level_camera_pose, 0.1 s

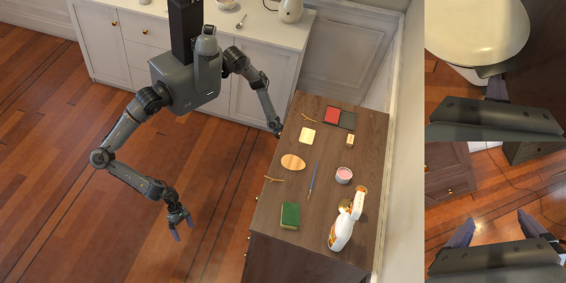R -114 1683 776, 30 82 -49, -59 -25 -77, 94. L 570 1903 1406, 63 72 -30, -43 -1 -90, 0. Base. Camera 2236, 1 78 62, 100 -1 0
R471921444530582451441475423094 L642976601563572470457499410000 B500500500

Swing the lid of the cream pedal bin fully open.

L643969602563572471458499409000
